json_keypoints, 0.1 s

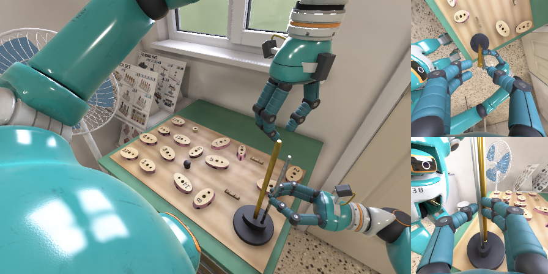R 413 -59 173, -47 88 -1, 88 47 -1, 3, tips 0 -10 145, 12 10 146, -12 10 146. L 406 -25 369, 0 0 -100, 91 -41 0, 26, tips 0 22 146, 12 -21 147, -12 -21 147. Base. Camera 118 -119 564, 55 55 -63, 71 -71 -1
{"right": {"points": [469.4, -164.9, 173.7, 402.6, -64.5, 173.2, 423.0, -53.6, 172.9], "thumb": [0.0, -10.2, 145.0], "index": [11.5, 9.7, 146.4], "middle": [-11.5, 10.4, 146.1]}, "left": {"points": [406.2, -24.7, 488.9, 427.0, -34.4, 368.9, 385.2, -15.4, 368.9], "thumb": [0.0, 22.4, 145.8], "index": [11.5, -20.6, 146.6], "middle": [-11.5, -20.7, 146.6]}, "base": [0.0, 0.0, 0.000]}

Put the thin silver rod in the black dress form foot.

{"right": {"points": [469.3, -164.9, 168.8, 404.0, -63.8, 168.2, 421.6, -54.3, 167.9], "thumb": [0.0, -2.0, 141.5], "index": [11.5, 2.2, 143.5], "middle": [-11.5, 3.7, 143.3]}, "left": {"points": [405.9, -24.6, 489.0, 426.7, -34.4, 369.0, 384.7, -15.3, 369.0], "thumb": [0.0, 22.7, 145.0], "index": [11.5, -20.9, 146.7], "middle": [-11.5, -20.9, 146.7]}, "base": [0.1, 0.0, 0.000]}
